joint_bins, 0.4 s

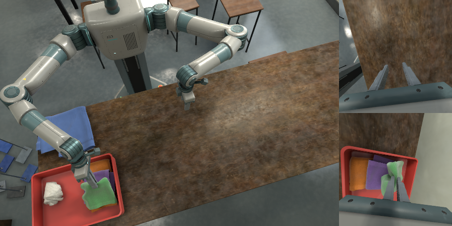R joints 104 41 -109 84 -100 61 -43, 810 -312 149, 47 -1 -88, 88 -1 47, 9. L joints 101 46 -88 112 -79 96 -23, 550 228 202, 0 0 -100, 100 -1 0, 51. Torso joints 739. Base. Camera 1029 44 1238, -40 8 -91, 28 96 -4

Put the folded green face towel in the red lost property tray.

125 136 124 149 116 126 144 10 128 128 128 128 128 128 128 101 128 128 128 128
